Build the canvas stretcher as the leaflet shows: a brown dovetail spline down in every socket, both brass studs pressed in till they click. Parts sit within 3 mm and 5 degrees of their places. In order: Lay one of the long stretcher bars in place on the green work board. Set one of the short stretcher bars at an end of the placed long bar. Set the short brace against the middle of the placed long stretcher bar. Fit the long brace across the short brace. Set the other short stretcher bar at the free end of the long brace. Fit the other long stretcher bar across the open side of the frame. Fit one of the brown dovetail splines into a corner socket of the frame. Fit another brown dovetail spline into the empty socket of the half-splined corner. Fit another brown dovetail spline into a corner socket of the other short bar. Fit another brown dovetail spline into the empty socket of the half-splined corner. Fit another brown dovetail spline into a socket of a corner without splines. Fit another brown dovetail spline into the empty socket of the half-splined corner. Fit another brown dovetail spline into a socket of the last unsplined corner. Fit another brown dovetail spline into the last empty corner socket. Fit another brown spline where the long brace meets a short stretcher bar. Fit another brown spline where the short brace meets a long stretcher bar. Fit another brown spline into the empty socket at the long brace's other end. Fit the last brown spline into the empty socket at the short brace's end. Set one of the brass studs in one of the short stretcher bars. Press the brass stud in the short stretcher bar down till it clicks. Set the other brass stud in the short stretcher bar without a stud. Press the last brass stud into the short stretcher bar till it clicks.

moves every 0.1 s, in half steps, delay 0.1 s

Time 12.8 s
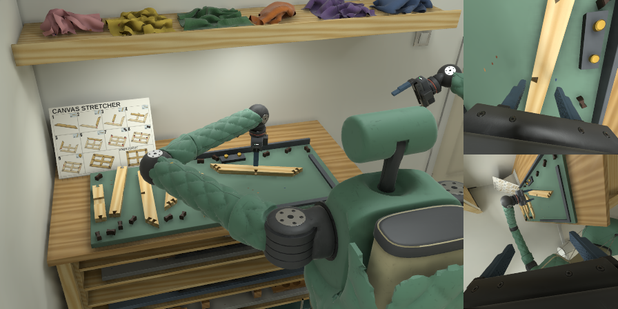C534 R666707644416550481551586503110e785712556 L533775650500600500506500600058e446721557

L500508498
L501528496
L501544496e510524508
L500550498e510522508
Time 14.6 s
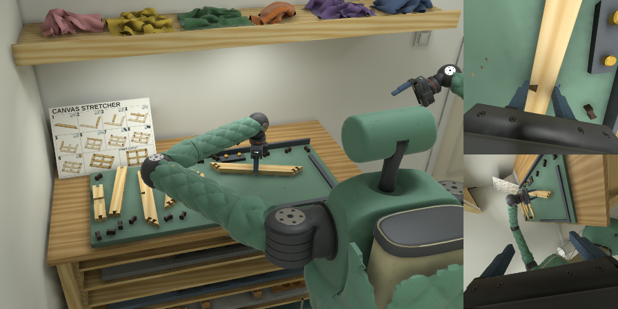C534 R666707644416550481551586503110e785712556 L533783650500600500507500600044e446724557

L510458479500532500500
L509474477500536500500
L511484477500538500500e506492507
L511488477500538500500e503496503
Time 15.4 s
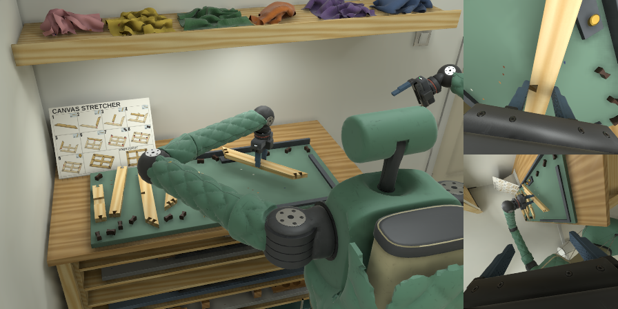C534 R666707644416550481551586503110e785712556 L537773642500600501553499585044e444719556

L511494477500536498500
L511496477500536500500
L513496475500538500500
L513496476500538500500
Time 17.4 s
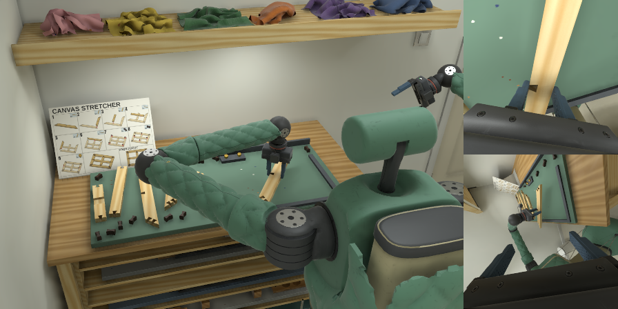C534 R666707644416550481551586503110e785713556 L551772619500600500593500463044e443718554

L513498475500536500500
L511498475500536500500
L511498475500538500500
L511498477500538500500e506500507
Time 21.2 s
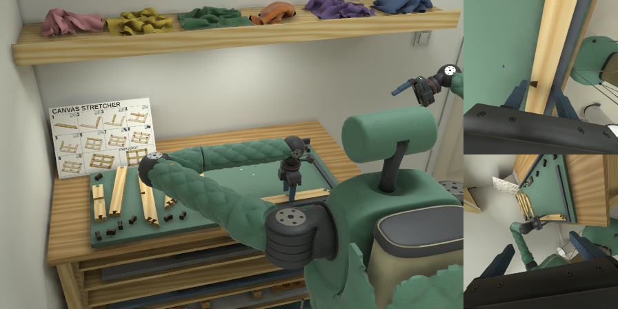C534 R666707644416550481551586503110e785712556 L562780601500600500524500403053e444721556

L435464511500536500500
L429482512500538500500
L431492514500538500500
L431496514500538500500
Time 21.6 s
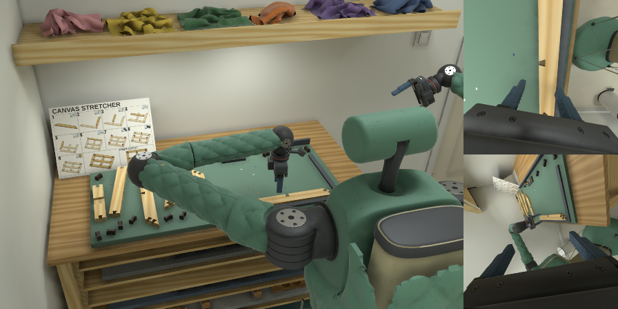C534 R666707644416550481551586503110e785712556 L548773603501600500497500400059e435717544

L431496514500540500500e470494458
L433498513500538500500
L431496514502538500500
L429498512502540500500
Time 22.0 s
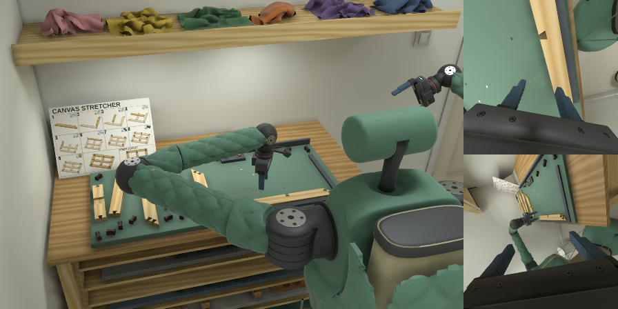C534 R666707644416550481551586503110e785712556 L536772606501600500472500404059e430716537

L431498512500540502500
L431498512500538502500
L433498513500538500500
L429498514500538500500e482496467
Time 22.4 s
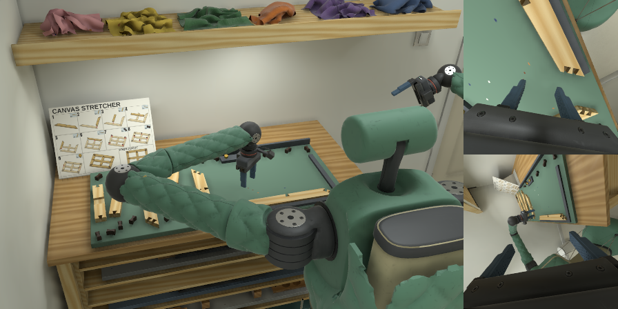C534 R666707644416550481551586503110e785712556 L522773609500600500446500416059e425716528

Re494504510 L431498512500540500500e485494471
L429496512502540500500
L431496514502538500500
L429502512500538502500
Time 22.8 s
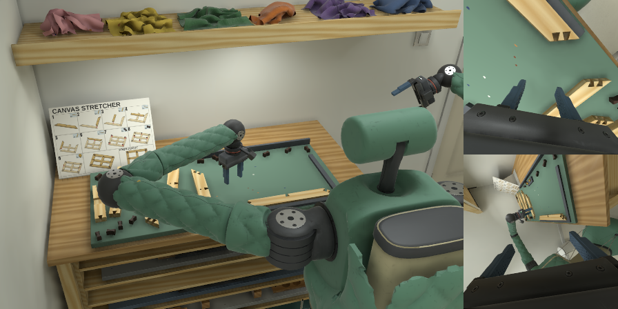C534 R666707644416550481551586503110e785712556 L505772613501600500422501438059e420715517

L431498514500540502500
L429498514500540500500
L427500513500538500500e494500483
L423502513502534500500e494496483
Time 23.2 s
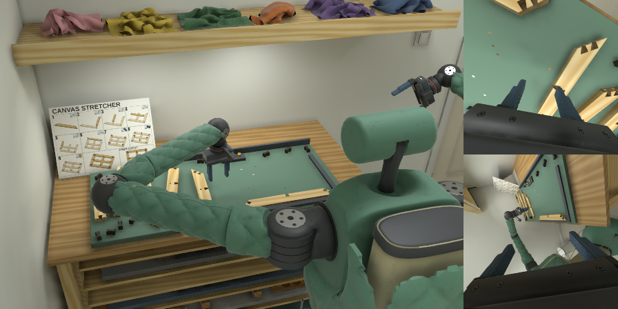C534 R666707644416550481551586503110e785712556 L490773616501600499407500462059e418715512

L431510512502522500500
L445516511500512500500
L468512505500504502500
L488504501
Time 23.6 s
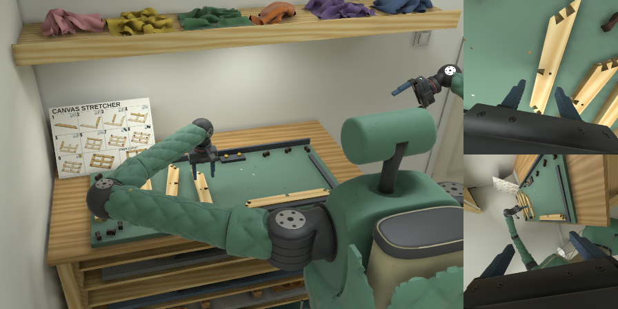C534 R666707644416550481551586503110e785713556 L478775619501600500403501476059e417715508

hold
hold
L499518496
L499540496
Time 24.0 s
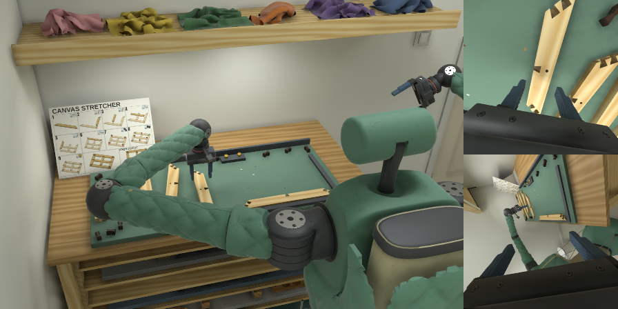C534 R666707644416550481551586503110e785713556 L477776619500600500403500476059e417716508

L497548497
L497542497
L499526496
hold
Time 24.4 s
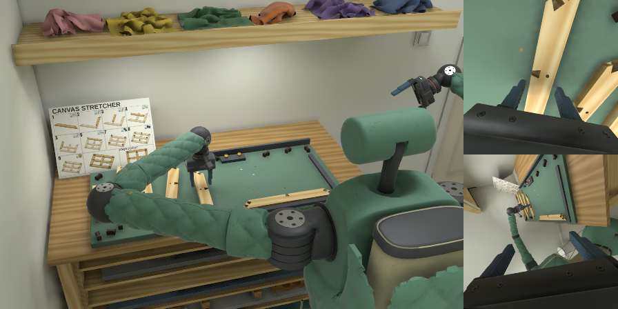C534 R666707644416550481551586503110e785713556 L477785619500600500403500476059e417719508

hold
L500498498500500500474
hold
hold
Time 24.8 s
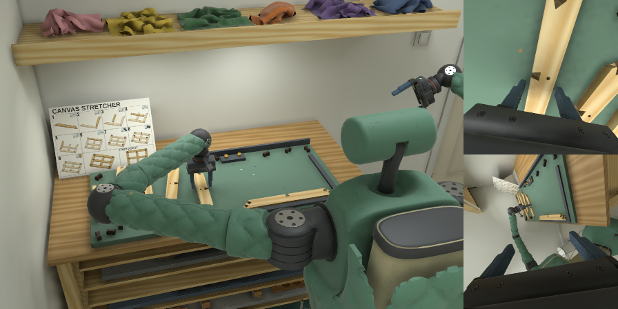C534 R666707644416550481551586503110e785713556 L477786619500600500403500476053e417720508

hold
L498492498
L498468498
L503444497500498500500e502478510
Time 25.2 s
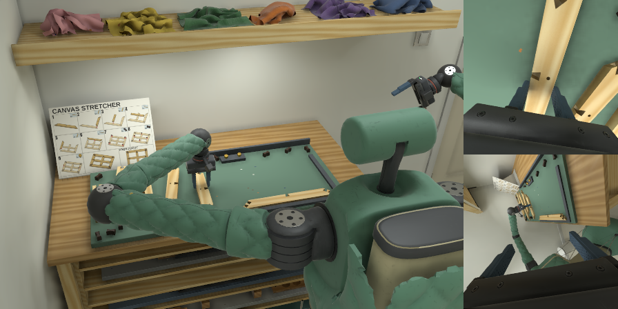C534 R666707644416550481551586503110e785713556 L477785619500600500403500476044e417720508

L527434500500488500500
L548442505500476500500
L558462509500468500500
L555480508500464500500
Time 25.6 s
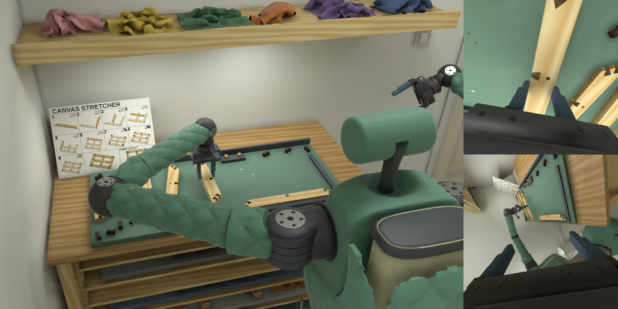C534 R666707644416550481551586503110e785712556 L483773620500600500406500465044e417715511

L550492505500462500500
L546494504500462500500
L544496504500462498500
L546496506500462498500e518498541
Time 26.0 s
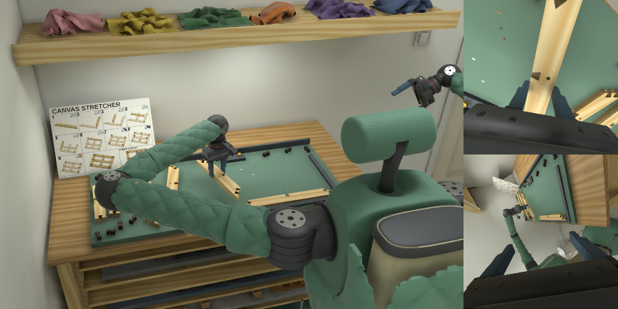C534 R666707644416550481551586503110e785712556 L495772622500600500422500438044e421715519

L548496505500462500500
L546496506500462500500
L544498504500462500500
L544498504500464500500
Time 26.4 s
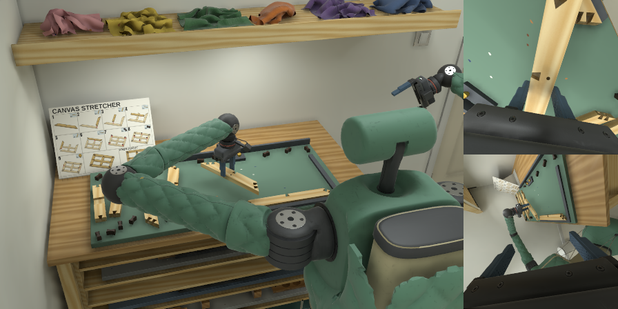C534 R666707644416550481551586503110e785713556 L505772624500600500442500418044e424715526

L546498504500464500500
L546498504500462500500
L545496506502462500500
L545496506502464500500e523500540
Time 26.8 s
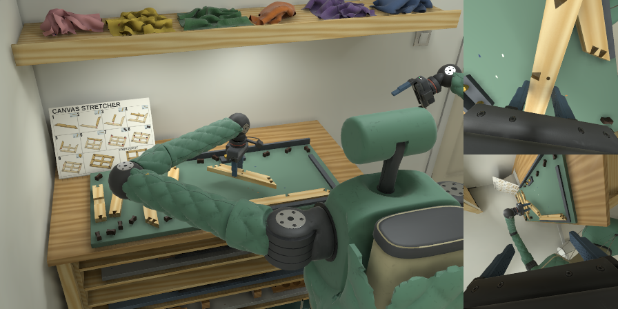C534 R666707644416550481551586503110e785713556 L515772625499600500467500406044e428716533

L544496504500464498500e526500541
L546496504500462498500e526500541
L544498504500462500500e528506543
L545498506500462500500e525508539
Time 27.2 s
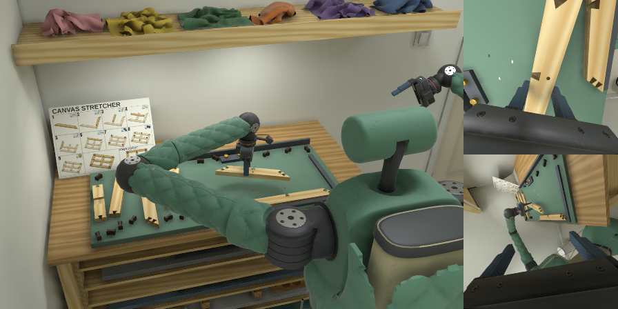C534 R666707644416550481551586503110e785713556 L525772627500600500494500400044e432715541

L545496506500464500500
L546498504500462500500
L546496504502462500500
L544496504502462500500
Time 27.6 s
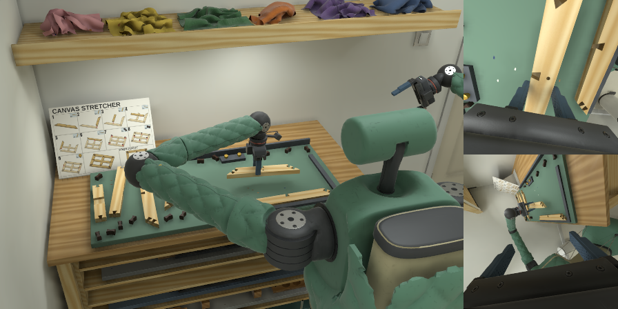C534 R666707644416550481551586503110e785713556 L534772628499600500518500402044e436716546

L546496504500464498500
L546496504500462498500
L544498504500462500500
L545498506500464500500e533502538
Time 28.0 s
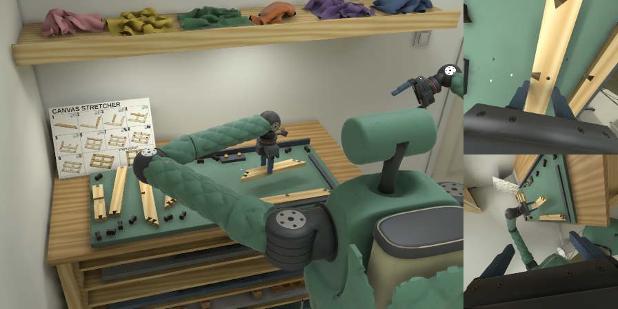C534 R666707644416550481551586503110e785713556 L545772630500600500548500412044e443717554

Re496496509 L546496506500462500500e536500539
L544496504502462500500e538502539
L546500504502462500500e535510535
Re494502512 L545494506502464500500e537504537
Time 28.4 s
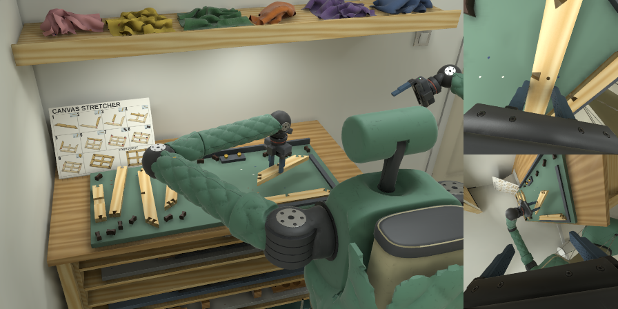C534 R666707644416550481551586503110e785712556 L553773631500600500568500426044e448717560

L544496504500464500500
L544500504500464500500
L546492506500462498500
L544496504500462498500
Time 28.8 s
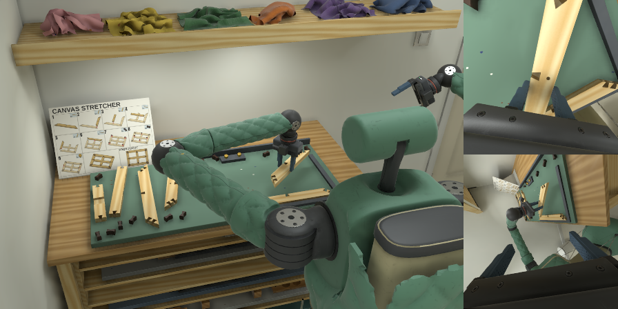C534 R666707644416550481551586503110e785712556 L564772633500600500587500450044e456717568

L544496504502462500500
L544498504502464500500
L544498504500464500500e540502532
L544496504500462500500
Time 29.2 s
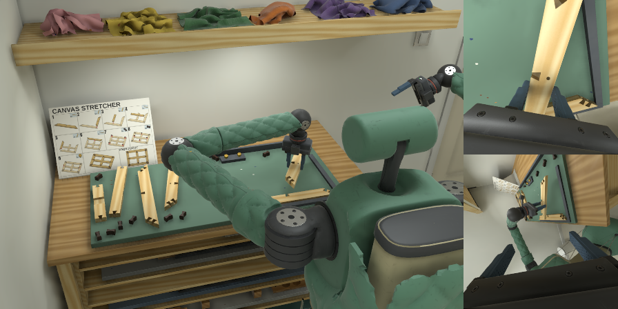C534 R666707644416550481551586503110e785712556 L573772634500600500596500473044e461718572

L546496506500462500500
L548496505502462500500
L546500504502462500500
L550500505502462500500
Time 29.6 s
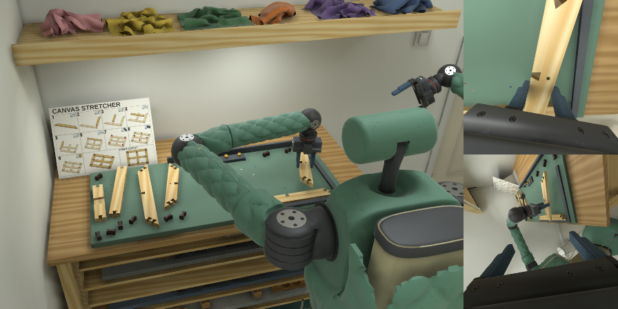C534 R666707644416550481551586503110e785713556 L584773636500600500600500504044e471718579

L557508507500466500500
L565518508500470500500e568514538
L553530506500482500500e551518527
L530534504502492498500
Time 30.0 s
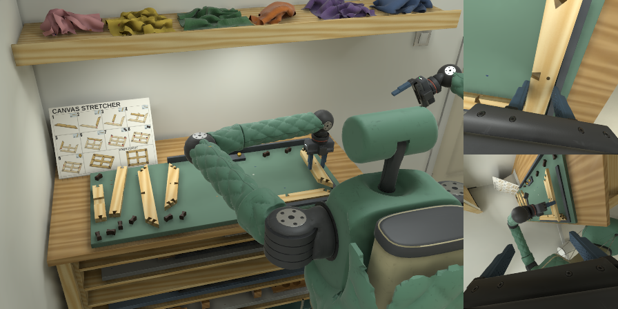C534 R666707644416550481551586503110e785711556 L597777638499600500597501525044e482720585

L508524498
hold
hold
hold
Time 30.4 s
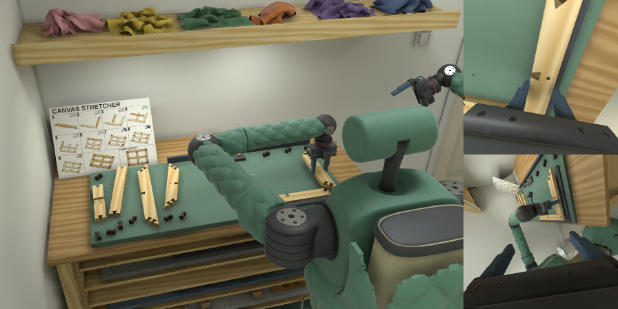C534 R666707644416550481551586503110e785712556 L598780638500600500597500526044e482722585

L500500498500500502500
L500504500
L500512498
L499518496
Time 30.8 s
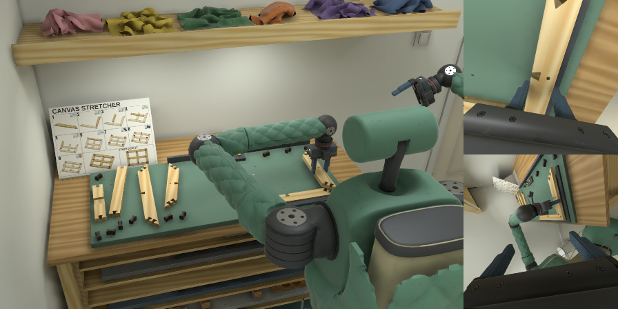C534 R666707644416550481551586503110e785712556 L598781638500600500597500526044e483723586

L499518496
L501516496
L503510493
L503506493
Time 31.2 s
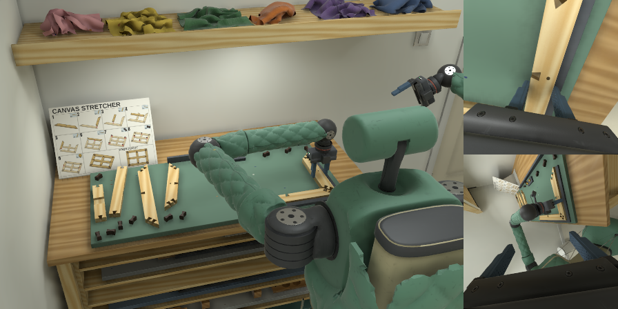C534 R666707644416550481551586503110e785712556 L598785638500600500597500526044e483725586

L503500495500500500500
L503498495
hold
hold
hold
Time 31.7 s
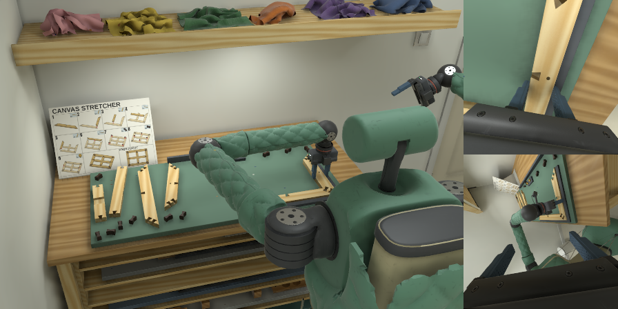C534 R666707644416550481551586503110e785712556 L599786637499600500597501526044e484726586

L502498498500500500510
L502498498500500500509
hold
hold
L497482497
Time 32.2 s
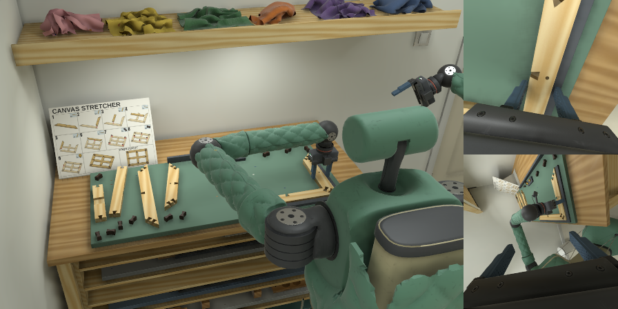C534 R666707644416550481551586503110e785712556 L599786637499600500597501526053e484726586

L497452497
L478434493500500500496e491470498
L443436484e456466479
L411452477e434476464
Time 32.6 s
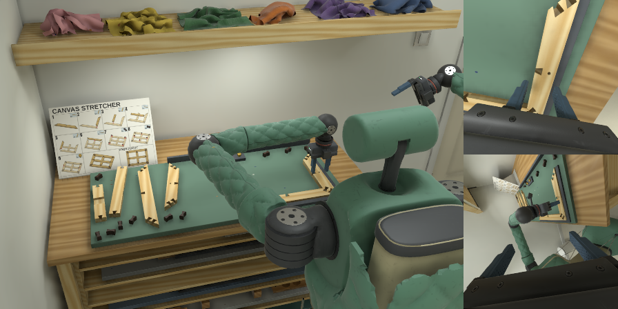C534 R666707644416550481551586503110e785712556 L596777636499600500597501526049e482722585

L395474473e419492451
Re496506509 L389490472e420502444
L387498472e421506440
L389494472e422498436
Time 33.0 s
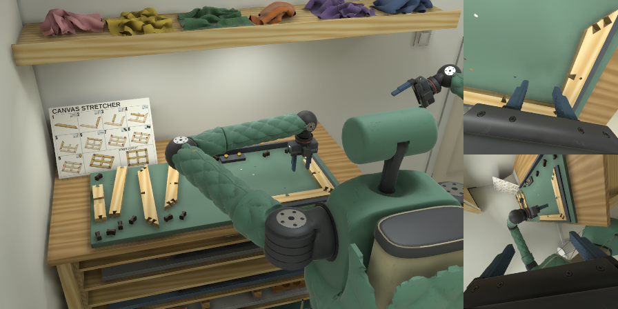C534 R666707644416550481551586503110e785713556 L574772631500600500597500526049e464718574

L386500469500498500500e422506430
L387496471e423502425
L385498471e429504424
L387500471e436504424
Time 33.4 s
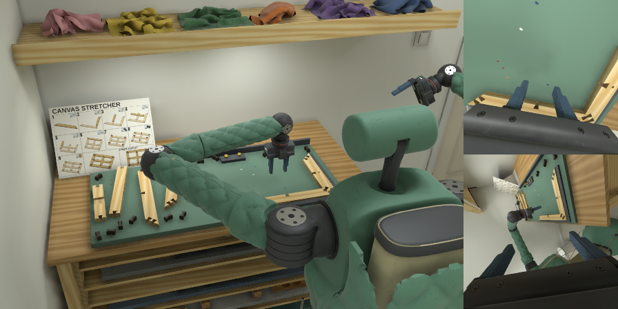C534 R666707644416550481551586503110e785711556 L550772625500600500596500527049e447717558

L387498472e442500425
Re494506512 L387498472e443500421
L385496471e449500419
L389496470500498500500e456498422
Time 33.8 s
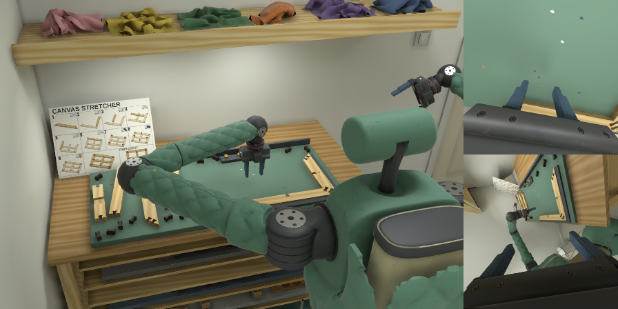C534 R666707644416550481551586503110e785712556 L524772619500600500596500527049e429717535

L387500471
L385498471
L389498472
L387496472
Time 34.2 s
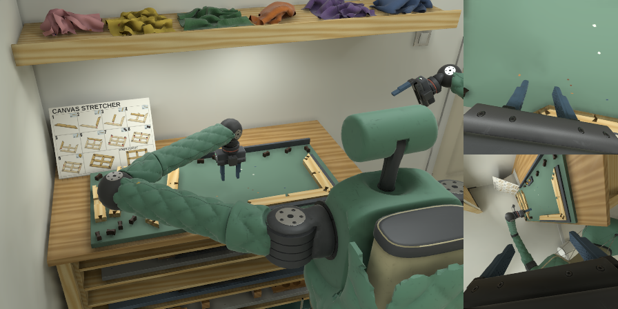C534 R666707644416550481551586503110e785711555 L500772613500600500596500527049e419717516

L385496471e472492422
L385498471
L387496472500498500500
L387496471
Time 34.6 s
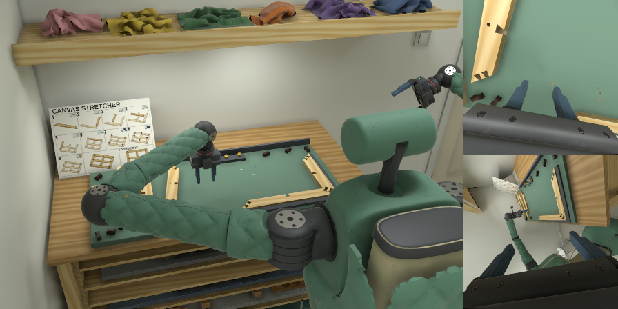C534 R666707644416550481551586503110e785713556 L479772609500600500596500528049e415716502

L387500471
L385500471e488492439
L385498471
L389496472
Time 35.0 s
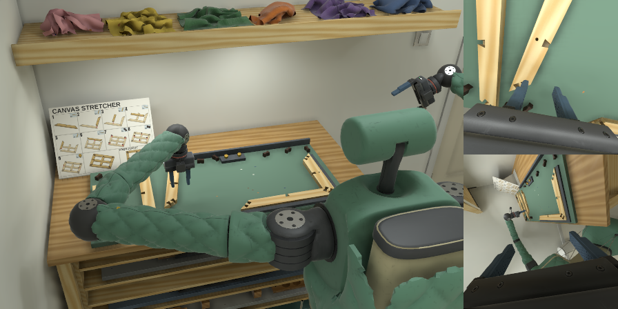C534 R666707644416550481551586503110e785713556 L455772603500600500596500528049e411715486

L387498471
L389498472500498502500
L387498471
L389498472e498492472
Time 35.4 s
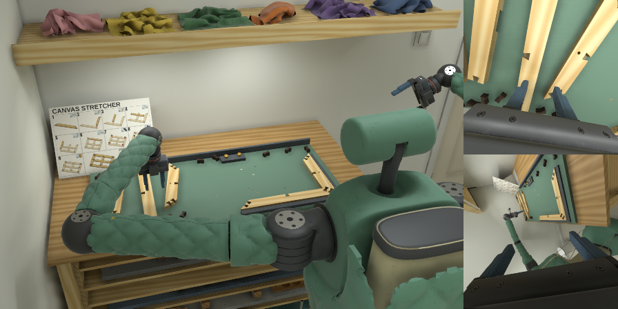C534 R666707644416550481551586503110e785713556 L428772596500600500596500529049e410715471

L387498471
L389496472
L389498472500498500500
L389498472
